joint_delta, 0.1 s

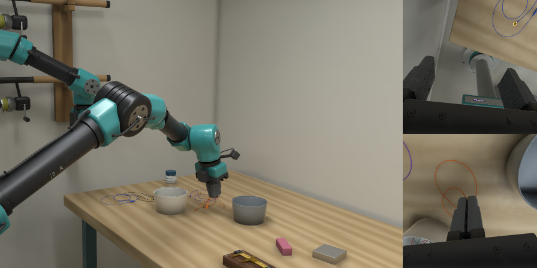R joints -12 59 63 -29 50 27, 839 -143 70, 25 0 -97, -1 -100 0, 1. L joints -8 28 94 -22 63 19, 629 278 206, 0 0 -100, 0 -100 0, 94. Camera -269 -1138 521, 71 68 -17, 69 -72 3

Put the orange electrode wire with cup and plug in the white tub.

R500500500500500500502
